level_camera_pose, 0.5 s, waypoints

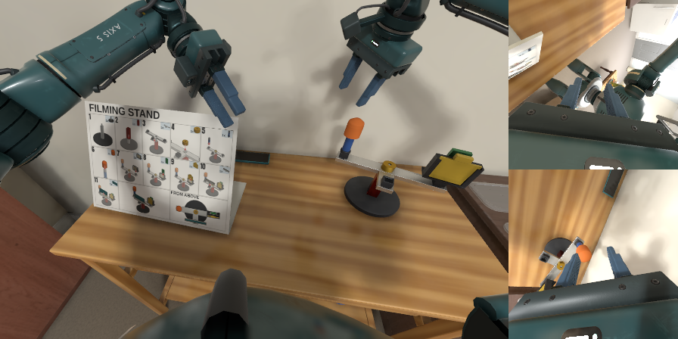R 220 174 440, -8 95 30, -44 -30 84, 50. L -42 171 330, 52 67 -53, 48 -74 -46, 42. Base. Head -6 43. Camera 488, 0 68 73, 100 0 0
R555544360492595530456470584050 L490543332552567447548426454042 B500500500 E500500

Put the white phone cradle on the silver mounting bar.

R554543360492595530456470584050 L489543332552567447548426454042 B518567561 E501500
